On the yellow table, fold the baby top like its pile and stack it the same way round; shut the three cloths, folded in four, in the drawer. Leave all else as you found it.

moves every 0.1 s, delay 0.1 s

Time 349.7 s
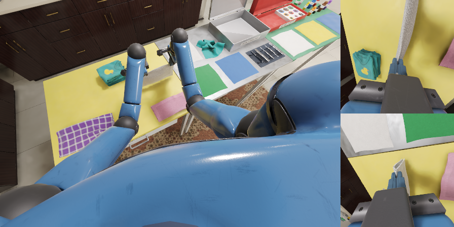C566 R503652407486595529543532415004e532632320 L457652383486595529542532415004e454628293

hold
hold
hold
hold
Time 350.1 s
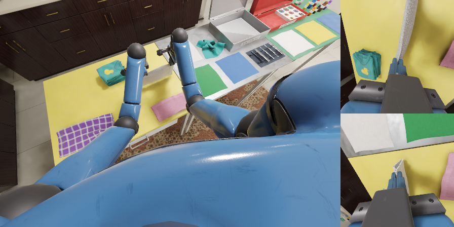C566 R503652407485595529543532416004e532632321 L457651383485595529542532415004e454628294

hold
hold
hold
hold
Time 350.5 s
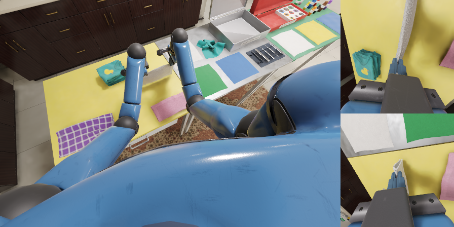C566 R503652407486595529543532415004e532632320 L457652383486595529542532415004e454628293

hold
hold
hold
hold
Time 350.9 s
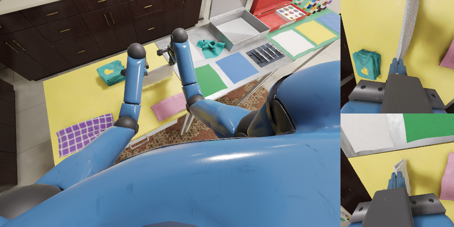C566 R503652407486595529543532415004e532632320 L457652383486595529542532415004e454628293

hold
R495501500 L495501500
R489502501501500501500 L488502501501500501500
R484503501502500501500 L484504501
